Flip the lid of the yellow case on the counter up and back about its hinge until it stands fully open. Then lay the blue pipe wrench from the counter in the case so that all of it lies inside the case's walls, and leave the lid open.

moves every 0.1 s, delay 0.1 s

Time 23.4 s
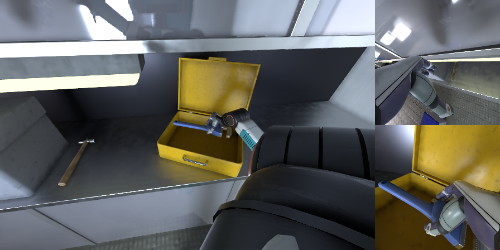C539 R532625399454588513515493599068t515506623i520590622m503588623r487585620l472599600e581596292 L430504308500600500579500439093t515510622i521397619m504395623r487394619l472398598e412477221

R508537501l500499500
R505539500
R503539499
R502533499
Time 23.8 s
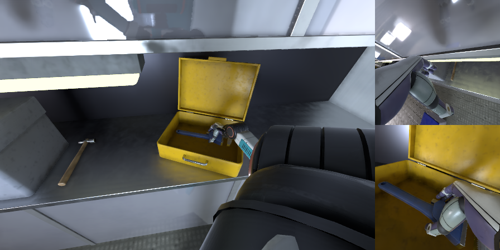C539 R535643399454588513514493599068t514506623i520590622m503588623r487585620l472598600e579598290 L430504308500600500579500439093t515510622i521397619m504395623r487394619l472398598e412477221

R501526499
R501517499
R501512499
R500507499
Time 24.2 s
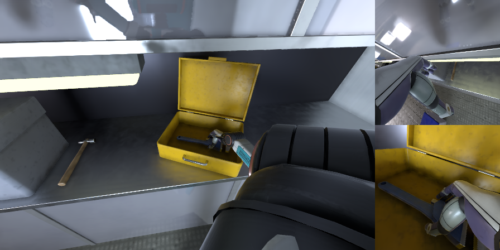C539 R535655399454588514514492599068t514506623i520590622m503588623r487585620l472598600e575600290 L430504308500600500579500439093t515510622i521397619m504395623r487394619l472398598e412477221

R501504499
hold
hold
hold
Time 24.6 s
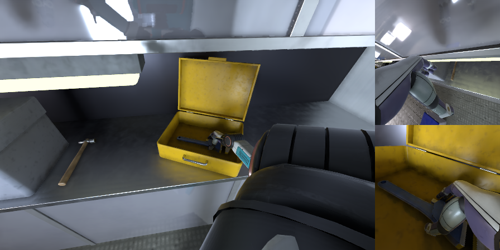C539 R536657400454588513514492599068t515506623i520590622m503588623r487585620l472598600e575601291 L430504308500600500579500439093t515510622i521397619m504395623r487394619l472398598e412477222

R499501499500500499500t502527496i500484501m501492500r500496500l500501500
Rt499500500i500499500m500501500r500501500l500499500
R499500499t500499500i500501500l500499500
R499499499r500501500
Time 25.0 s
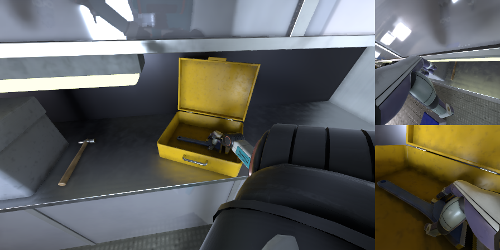C539 R535657400454588513514493599072t515504623i520592622m503589623r487586620l472598600e575601292 L430504308500600500579500439093t515510622i521397619m504395623r487394619l472398598e412477222

R500498499t500501500m500501500r500501500
R500497498t501500500i501500500r500501500l500501500
R500492499t500496499i500503499m500505500r500504500
R499484499t500493499i500506499m501509500r501507500l500501500
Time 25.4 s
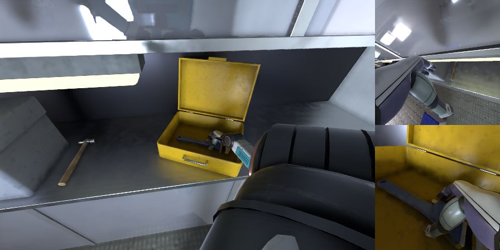C539 R535656399455588513514492599074t515503623i521594622m503591623r487588620l472598600e575601291 L430504308500600500579500439093t515510622i521397619m504395623r487394619l472398598e412477222

R499472498500501500500t500492499i500507498m501511499r501511500l500502499
R499463497t500492500i501507498m501510500r500511500l500502499
R499456494t500492500i501505498m500506500r500511500l500502499e514492497
R498453490t500495500
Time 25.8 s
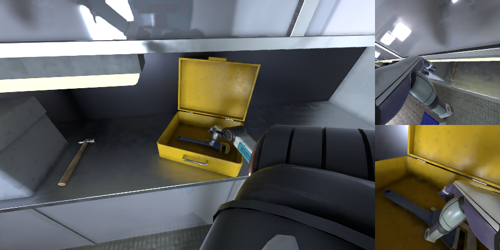C539 R535643398455588514515492599093t515493622i521602620m504604623r487601620l472601599e577600289 L430504308500600500579500439093t515510622i521397619m504395623r487394619l472398598e412477222

R497456482
R496460474
R494466466
R493473460
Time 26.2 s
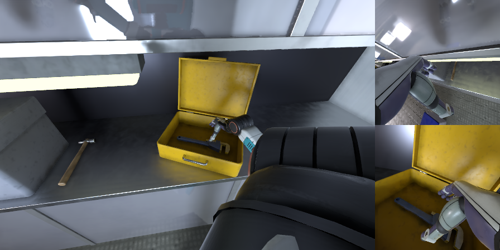C539 R533624389455588514516492598093t515490622i522604619m504605623r487606620l472601598e583597284 L430504308500600500579500439093t515510622i521397619m504395623r487394619l472398598e412477222

R492481456
R491487454
R491492452
R492496452
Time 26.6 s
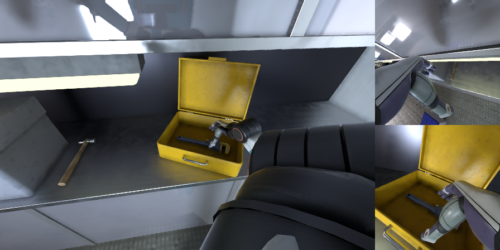C539 R530616370455588514516492598093t515490622i522604619m504605623r487606620l472601598e585598270 L430504308500600500580500439093t515510622i521397619m504395623r487394619l472398598e412477222

R493498458e505493464
R494500466e513486474
R496500481e511488487
hold
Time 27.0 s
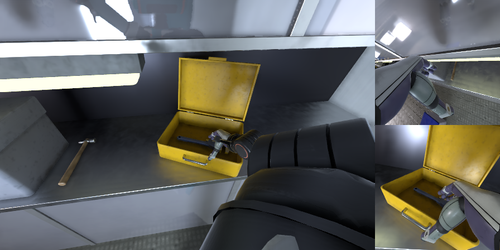C539 R527615353455588514516492598093t515490622i522604619m504605623r487606620l472601598e587595254 L430504308500600500580500439093t515510622i521397619m504395623r487394619l472398598e412477222

R500500500
hold
hold
hold
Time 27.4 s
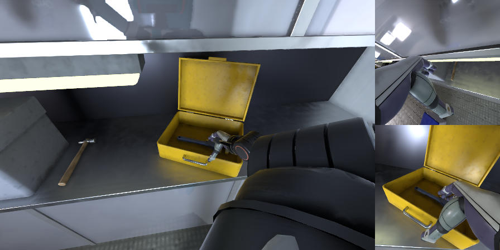C539 R527615353455588514515492599093t515490622i522604619m504605623r487606620l472601598e588594253 L430504308500600500579500439093t515510622i521397619m504395623r487394619l472398598e412477222

R501500500
R501501501
hold
hold
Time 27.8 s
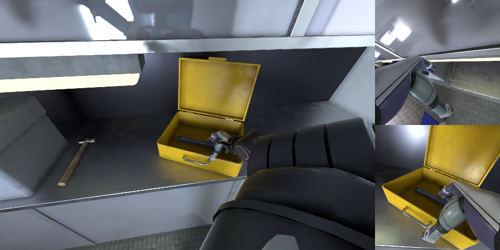C539 R527615353455588514515493599093t515490622i522604619m504605623r487606620l472601598e588594253 L430504308500600500579500439093t515510622i521397619m504395623r487394619l472398598e412477222

hold
hold
hold
hold
